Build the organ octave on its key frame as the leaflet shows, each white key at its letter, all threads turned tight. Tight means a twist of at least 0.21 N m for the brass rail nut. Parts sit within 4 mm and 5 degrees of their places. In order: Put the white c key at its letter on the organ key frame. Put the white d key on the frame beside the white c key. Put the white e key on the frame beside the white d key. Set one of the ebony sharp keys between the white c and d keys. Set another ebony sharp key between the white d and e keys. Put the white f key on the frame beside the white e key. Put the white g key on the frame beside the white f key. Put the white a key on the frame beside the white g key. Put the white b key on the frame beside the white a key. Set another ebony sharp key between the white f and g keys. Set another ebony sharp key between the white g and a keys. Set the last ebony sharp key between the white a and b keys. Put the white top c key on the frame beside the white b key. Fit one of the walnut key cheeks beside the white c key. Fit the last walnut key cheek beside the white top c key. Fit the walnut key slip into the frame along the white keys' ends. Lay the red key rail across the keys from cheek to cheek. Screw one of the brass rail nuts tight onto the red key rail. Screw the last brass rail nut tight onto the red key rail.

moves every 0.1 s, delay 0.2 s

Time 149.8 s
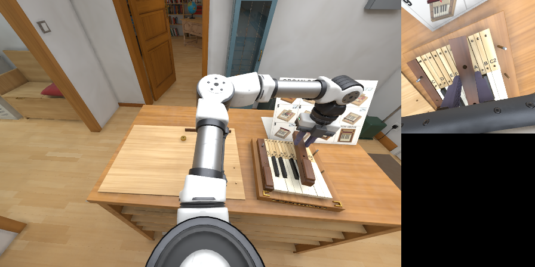C546 R597611340500600500597500474027e507553330

R512504499501496499500
R507502499
hold
R501500500499500500500
hold
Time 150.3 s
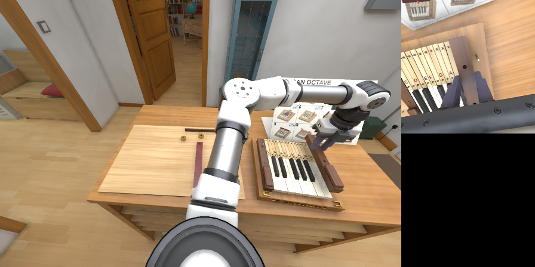C546 R610613337501600501599500486027e519554328

hold
R505500498
R511501496
R515502496
R514502497
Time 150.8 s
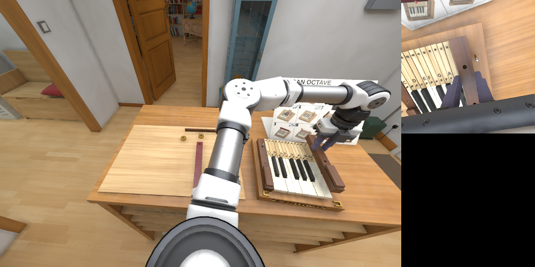C546 R611613337501600501599499486027e520554328

R508503498
R503504499
R500505499
R500507499
R500509500
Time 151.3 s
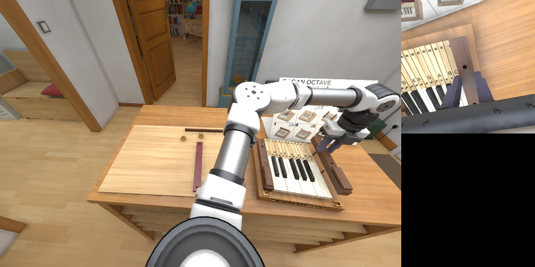C546 R616615336501600501599499486027e526556327

R500510500
R500507500
hold
hold
hold
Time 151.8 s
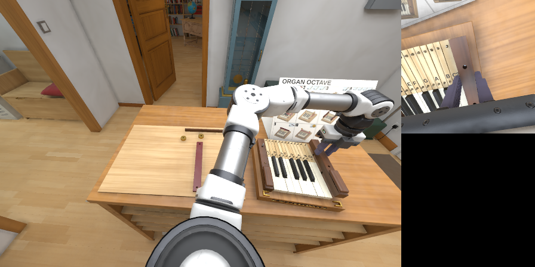C546 R616619335501600501599500486027e526558327

R500503500
R500507500
R500510500
R500511500
R500510500
R500508500
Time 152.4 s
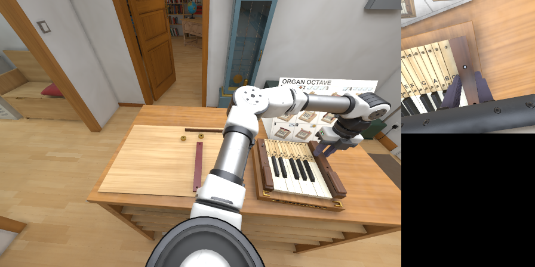C546 R616622336501600501599500486027e526559328

R500504500
R500502500
hold
hold
hold
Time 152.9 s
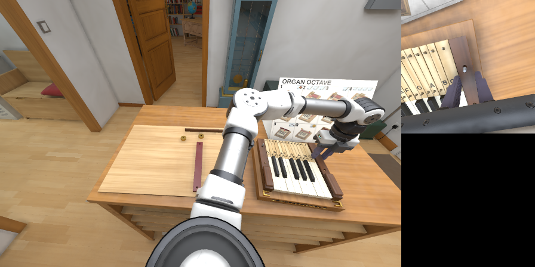C546 R616625336501600501599499486027e526561328

R500500500500500500510
R500500500500500500507
hold
hold
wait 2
R500494500
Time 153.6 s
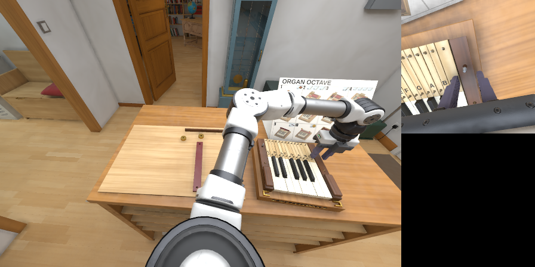C546 R616625336501600501599500486034e526561328

R500483500
R494475502500498500484
R483474507500493500500
R468480513500488500500e469489506
R454489519500483500500
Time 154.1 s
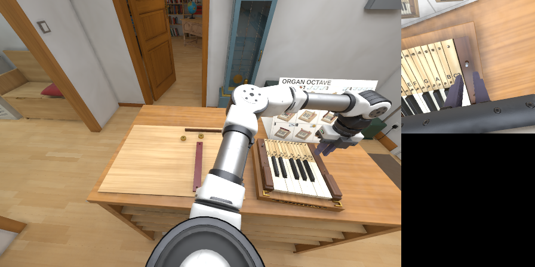C546 R615618336501600501599499488018e525558328

R445497522500479500500
R441499524499478500500
R440499524499477500500
R440500525500477500500
R440500524500477501500
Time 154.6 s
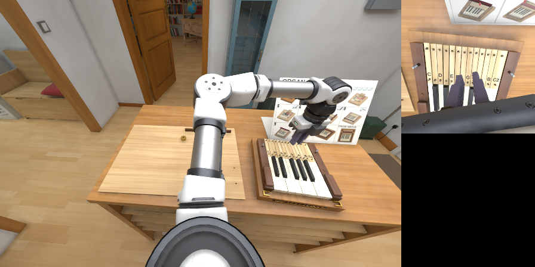C546 R589614347501600501598499522018e502552330

R440500524499477501500
R440500524499477500500
R440500525500478500500e452510491
R440500525500478501500e455514490
R440501525500477501500e460508487
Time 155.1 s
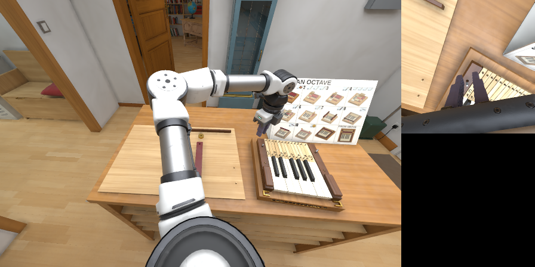C546 R557614359501600501580499560018e475549327

R440500524500477500500
R440499524500477500500
R440500525500477500500
R441500525500477501500
R441501524500478501500
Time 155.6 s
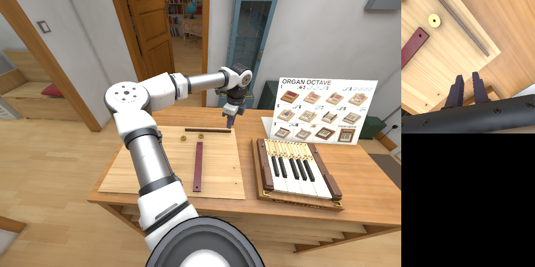C546 R526614372501600501549499587018e454552319

R442502524500478500500
R447509522500480500500
R455519518500483500500
R469524513500488501500
R483523507500494501500
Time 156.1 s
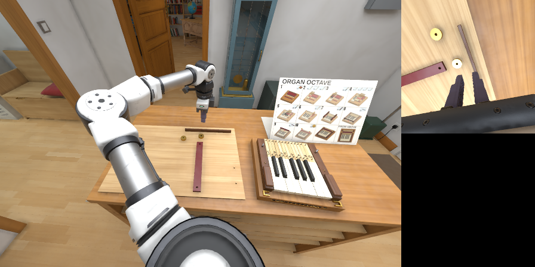C546 R497616384500600501513499599018e443553312

R495517502
R498512500501499500500
R499506500
hold
hold
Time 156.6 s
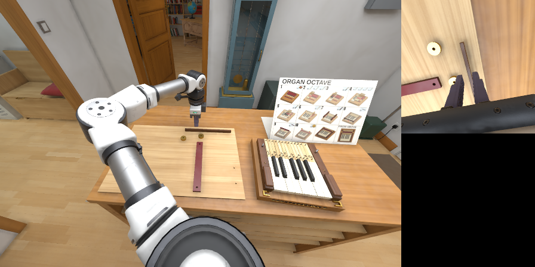C546 R490626387500600501504499600018e440557311

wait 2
R505509500
R509518500
R508523500
R504521500500500500482
R501512500
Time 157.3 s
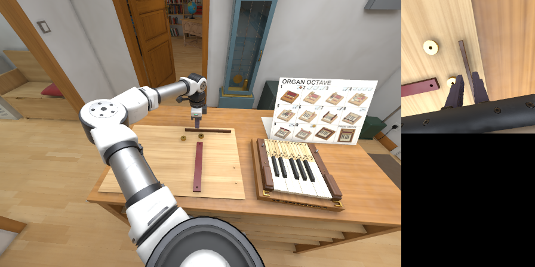C546 R491629387500600501504499600018e440559312

R500504500
hold
hold
hold
R500499500
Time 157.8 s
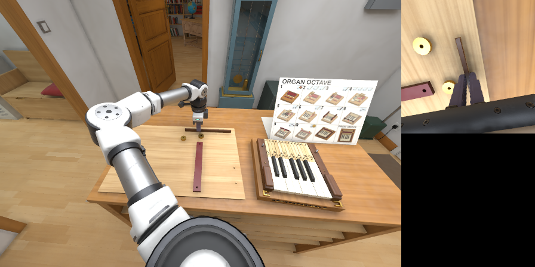C546 R492635387500600501504499600008e441562313

R500490500e499499499
R500478500
R500469499
R502465498500502500500
R509463493500508500500
R517465486499515500500
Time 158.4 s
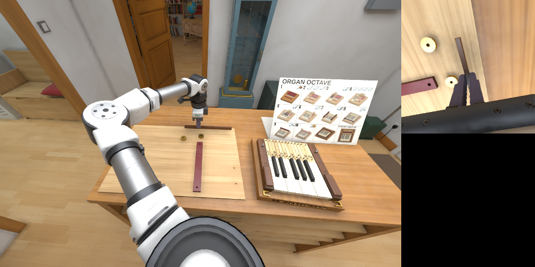C546 R492628387500600501504499600007e440559312

R529474475499526500500
R538485467500535500500
R544494462500540500500
R546498460500542500500
R547500459499543500500
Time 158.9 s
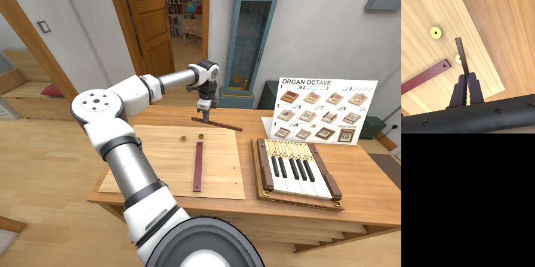C546 R504613377500600501538499592007e442552310

R547500459499543500500
R547500459499543500500
R547500459500543500500e519508516
R547500459500543500500
R547500459500543500500
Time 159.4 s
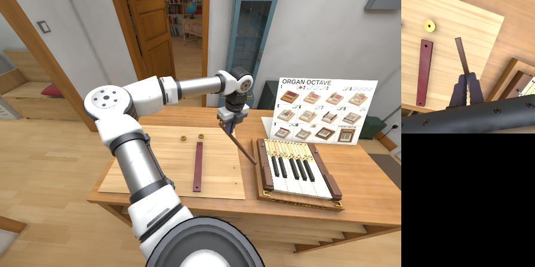C546 R528612356500600501592500539007e447552315

R546500459499543500500
R547500459499543500500
R547500459499543499500
R547501459500543499500
R547500460500543500500
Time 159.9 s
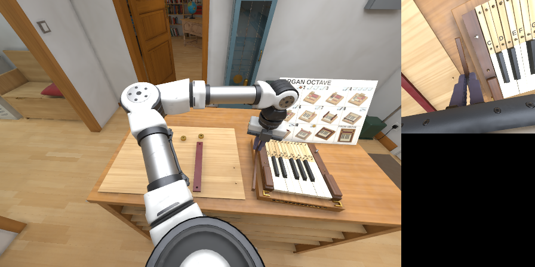C546 R553612335500600501593501463007e463555324

R547500460500543500500
R547500459500543500500
R546501460500542500500
R544502462500541500500
R540504465499537500500
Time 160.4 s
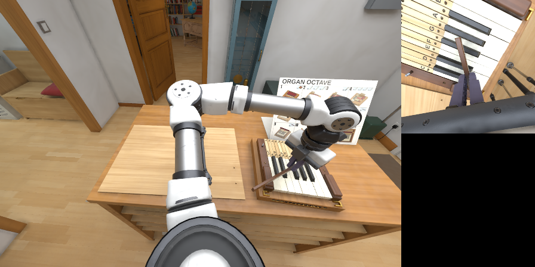C546 R577612313500600501539501408007e489557332

R528507475499526499500e535511499
R516509486500515499500e520512500
R507508493500508499500e510508500
R504505496500504500500
R502502498
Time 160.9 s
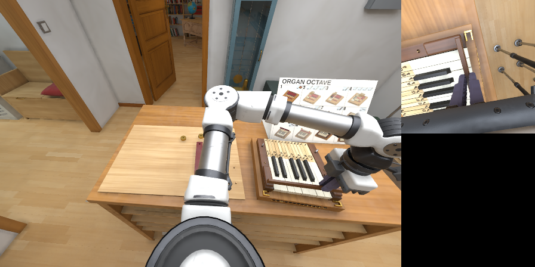C546 R595615298501600500485501401007e510561332

hold
R500500500500500500500
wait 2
R499500497500499499500
R498500494499497497500
R497500493499496497500
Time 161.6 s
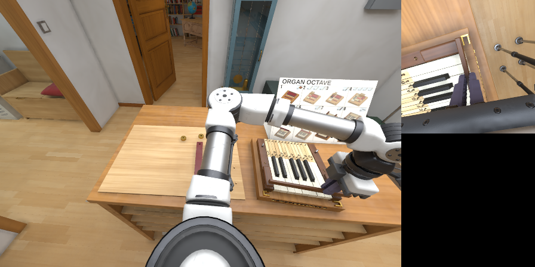C546 R596617297501600501481501402007e512562332

R498501494499497497500
R499506495500498498500
R500510498
R500513500
R500513500
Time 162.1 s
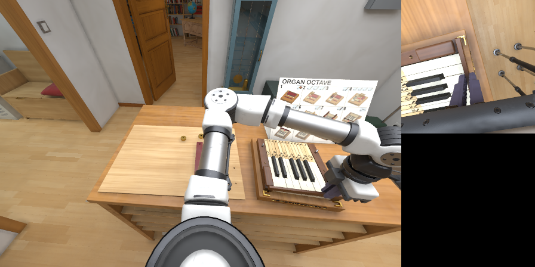C546 R595618294505600500486500401007e510563332

R500512500
R500510500
R500508500
R500506500
R499503500
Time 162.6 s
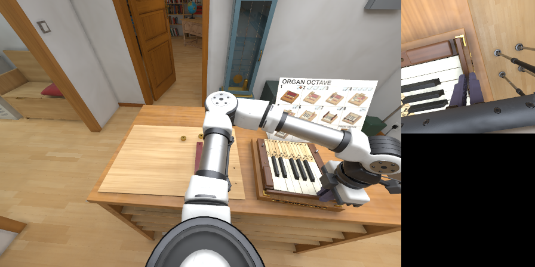C546 R595624294505600500486501401007e510566333

R499501500
hold
R499500501
hold
hold
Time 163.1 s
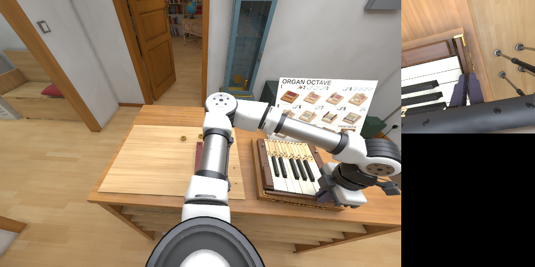C546 R595626294505600500486501401007e510566333

R500500500500500500510
R500500500500500500508
hold
hold
hold
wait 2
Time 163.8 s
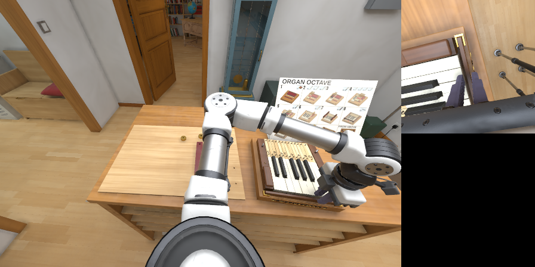C546 R595626294505600500486501401015e509566333

hold
R500499500
R500492500500500501500
R500484500500500502524
R500476500500500502500
R500473500500500502500
R499477500501500502500
R499484499501500502500
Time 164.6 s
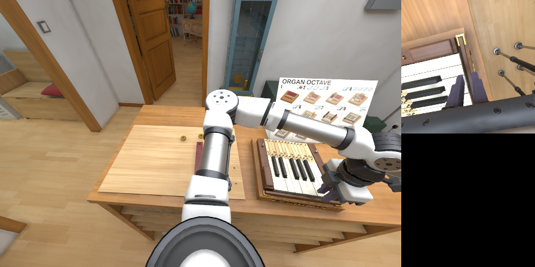C546 R594621294504600500486500401016e510563332

R500490500
R500494500
hold
hold
hold
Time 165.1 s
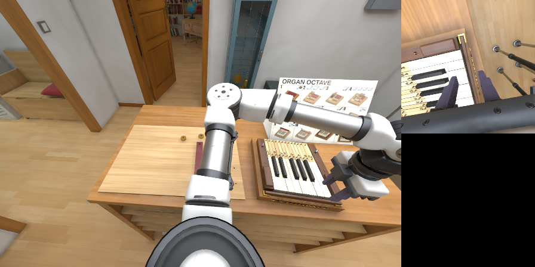C546 R594612294501600501486501401039e511558331

R490500505500495501500
R479501511500490500500
R465501519500484500500
R454501524499478500500
R448501527499475500500e438503499
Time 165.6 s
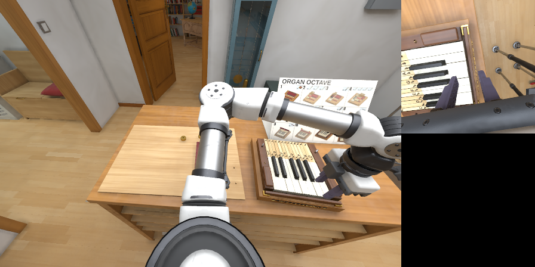C546 R588612297501600501496501400039e507558332

R447501527500475500500
R446501528500474500500
R446501528500474500500
R446501527500474501500
R447502527500474501500
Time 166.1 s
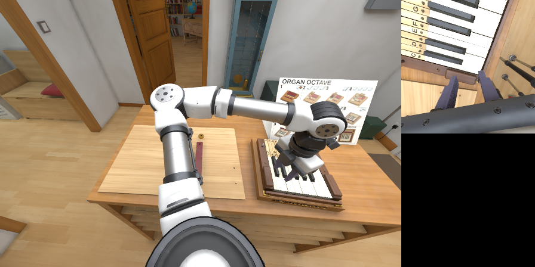C546 R564612310501600501536500407039e475559330

R447502528500474501500
R446502528500475500500
R446501528500475500500e453506467
R446501528500474500500e458506466
R446501528500474501500e463504466
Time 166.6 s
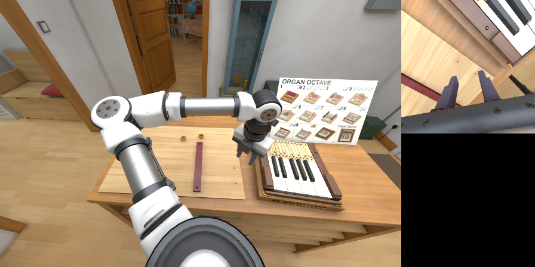C546 R536613324501600501574500433039e445559316

R447502528500474501500
R448504527500475501500
R451508526500477500500
R459516522500480500500
R468524517500485501500
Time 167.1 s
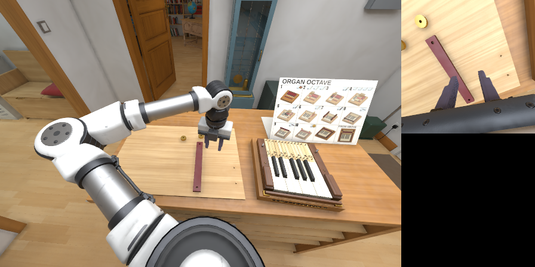C546 R505614340500600501597500477039e427562298

R481526510501491501500
R491523505501496500500
R498513501
R499505500
hold
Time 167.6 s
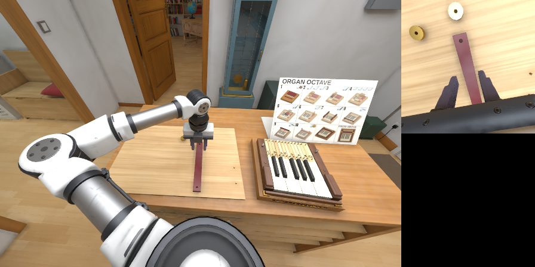C546 R493626346500600501600500497039e421567291

hold
R501507500500499500500
R501515500
R501521499
R500522499
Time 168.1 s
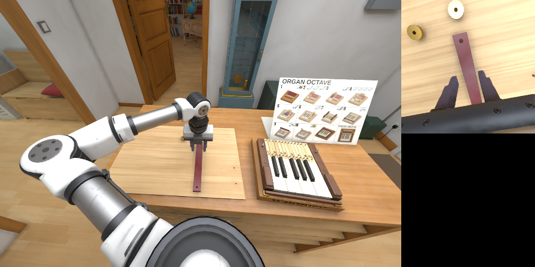C546 R493628346500600501600500497039e420568291

R500520500
R500516500500500500461
R500509500
hold
hold
